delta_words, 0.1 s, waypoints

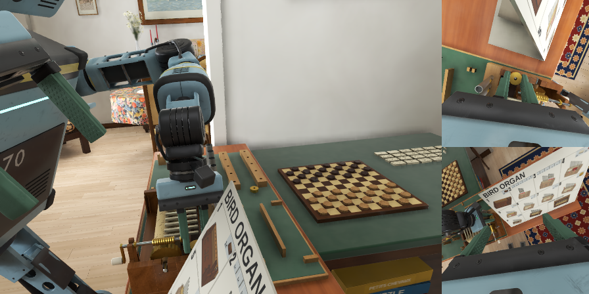R -144 88 227, 50 87 7, -5 11 -99, 110. L -61 339 413, 6 96 -27, -98 0 -21, 23. Base. Camera 453, -2 36 93, 100 5 0

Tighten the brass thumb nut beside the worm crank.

R right 0 L right 0 cw 3 close 23 B500500500
